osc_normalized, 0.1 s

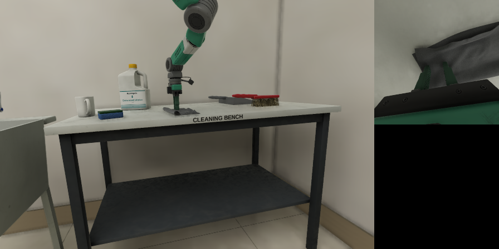R 405 -215 874, 0 0 -100, -100 0 0, 31. Base. Camera -604 -50 970, 96 -21 -18, -22 -97 -4

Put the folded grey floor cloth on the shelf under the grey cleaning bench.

[0.001, 0.001, -0.004, 0.000, 0.000, 0.000, 0.44, 0.000, 0.000, 0.000]
